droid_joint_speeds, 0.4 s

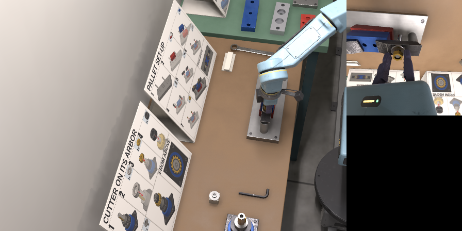R joints -5 20 33 102 -32 73 6, 456 229 115, 0 0 -100, -26 96 0, 29. Torso joints 444. Base. Camera 419 1350 1617, 19 -56 -81, -97 -22 -7

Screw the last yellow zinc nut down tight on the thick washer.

[0.31, -0.01, 0.36, 0.10, -0.10, -0.03, -1.87, 0.60, 0.000, 0.000, 0.000, 0.000]
